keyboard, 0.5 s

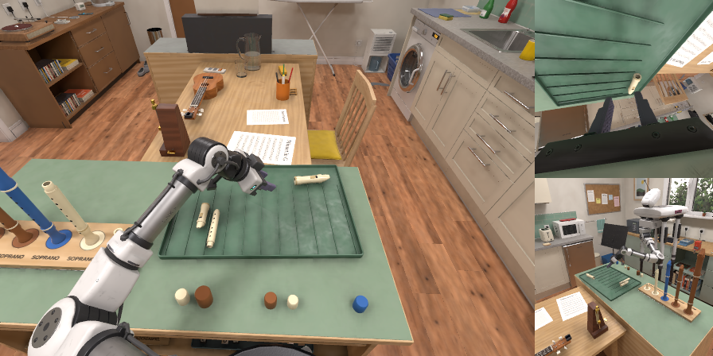R -2 501 517, 53 73 42, -47 -15 87, 37. Base. Camera 646, 0 69 73, 100 0 0

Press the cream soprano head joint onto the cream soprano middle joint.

> d36 f10 w37 k6 e3 j18
